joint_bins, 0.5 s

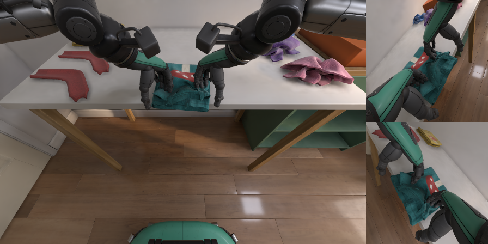R joints 125 49 -93 118 81 -68 46, 534 -71 831, -11 -1 -99, 89 45 -10, 76, tips 15 1 124, 21 92 125, 5 92 125, -12 93 122, -27 91 108. L joints 124 51 -93 119 83 -65 40, 526 68 830, -11 -1 -99, -84 54 8, 76, tips 15 -1 124, 21 -92 125, 4 -93 125, -12 -93 122, -27 -94 107. Torso joints 80. Base. Head 0 32. Camera 246 0 1085, 59 0 -81, 0 -100 0

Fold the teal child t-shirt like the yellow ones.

128 128 128 128 128 128 128 201 128 128 128 128 128 129 127 129 128 128 128 128 128 128 128 128 128 128 128 128 128 128 202 128 128 128 128 128 128 128 128 128 127 127 128 128 128 128 128 115 128 128 128 128
